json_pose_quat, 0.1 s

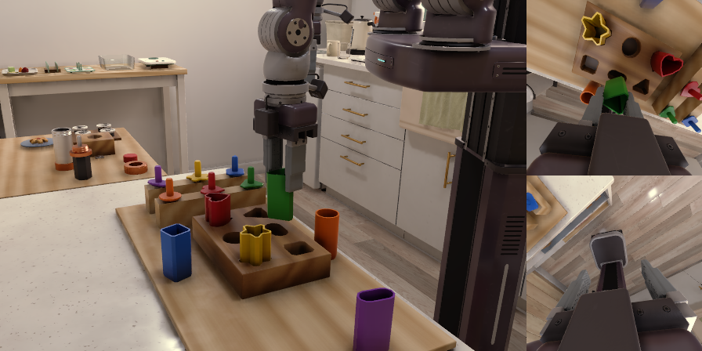R 284 -98 241, 0 0 -100, 0 -100 0, 94. L 360 350 138, -1 1 -100, 61 -79 -1, 38. Base. Camera 406 1091 397, -2 -95 -32, -100 2 1
{"right": {"position": [0.284, -0.098, 0.241], "rotation": [0.001, 1.000, 0.000, -0.001], "gripper": 0.094}, "left": {"position": [0.360, 0.350, 0.138], "rotation": [0.005, -0.946, -0.325, 0.002], "gripper": 0.038}, "base": [0.000, 0.000, 0.000]}

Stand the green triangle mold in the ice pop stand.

{"left": {"position": [0.382, 0.315, 0.139], "rotation": [-0.001, -0.914, -0.406, 0.000], "gripper": 0.032}}
